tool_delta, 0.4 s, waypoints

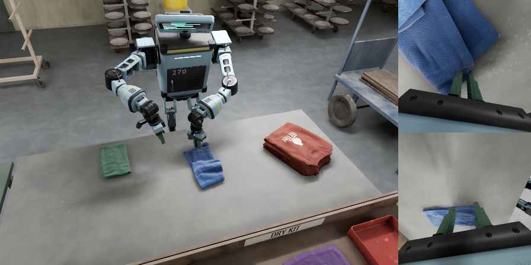R -181 1026 1105, 23 97 0, -43 10 90, 41. L 19 1188 1224, 7 100 -6, -81 9 59, 13. Base. Camera 2004, 2 66 75, 100 -3 0

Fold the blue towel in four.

R500499500 L500495504500499500492
